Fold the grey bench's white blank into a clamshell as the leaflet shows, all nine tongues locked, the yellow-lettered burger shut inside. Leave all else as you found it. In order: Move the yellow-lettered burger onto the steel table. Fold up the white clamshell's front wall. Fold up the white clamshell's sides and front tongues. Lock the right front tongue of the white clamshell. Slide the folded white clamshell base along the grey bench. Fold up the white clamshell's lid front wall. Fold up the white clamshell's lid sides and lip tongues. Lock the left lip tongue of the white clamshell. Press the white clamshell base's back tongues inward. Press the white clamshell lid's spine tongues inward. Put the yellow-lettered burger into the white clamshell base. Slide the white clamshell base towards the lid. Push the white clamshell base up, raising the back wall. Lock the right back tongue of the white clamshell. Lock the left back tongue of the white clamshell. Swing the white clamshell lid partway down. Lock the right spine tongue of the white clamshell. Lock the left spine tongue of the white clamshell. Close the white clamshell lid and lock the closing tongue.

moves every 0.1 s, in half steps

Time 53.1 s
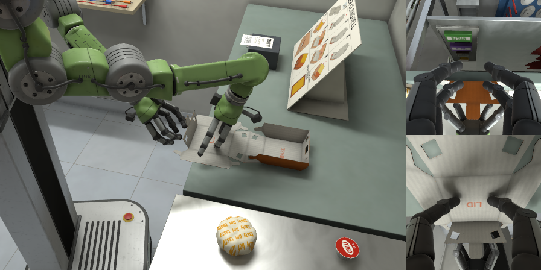C543 R514687452468594508476500403043t519471646i518530647m482599632r482401632e464615420 L487691458570569483524500597034t518525646i518475647m482475647r482525647e396631527

hold
hold
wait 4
L502524500497500492500t500506501i500494500m500494500r500506500
L502544500496498481500t500512501i500488500m500488500r500511500
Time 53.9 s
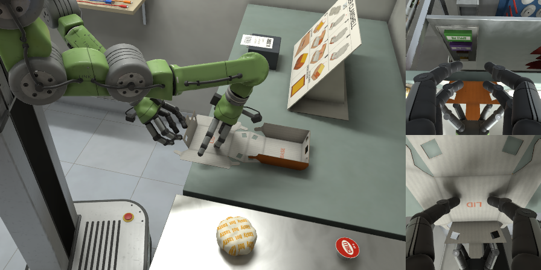C543 R514687452468594508476500403043t519471646i518530647m482599632r482401632e464615420 L487693458571568483523500597036t518526646i518474647m482474647r482526647e396631527

L502552498494500477500t500516500i500484500m500484500r500516500
L506546497494500477500t500517500i500482500m500482500r500518500
L515536495496500479500t500517500i500482500m500481500r500519500
L521522494497500486500t500518500i500482500m500481500r500519500
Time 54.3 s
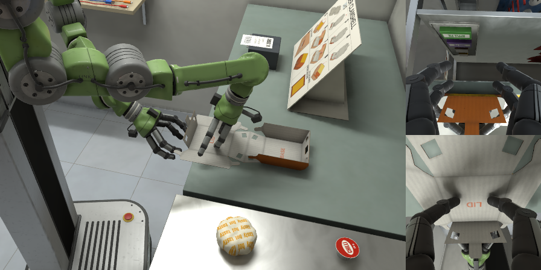C543 R514687452468594508476500403043t519471646i518530647m482599632r482401632e463615420 L489702458582555481523500597077t518547647i518454647m482454647r482546647e399636527

L519514494497502490500t500518500i500482500m500482500r500518500
L515508495t500519499i500482499m500482499r500518499
L512498497500500496500t500513500i500483499m500484499r500516499
L514488497
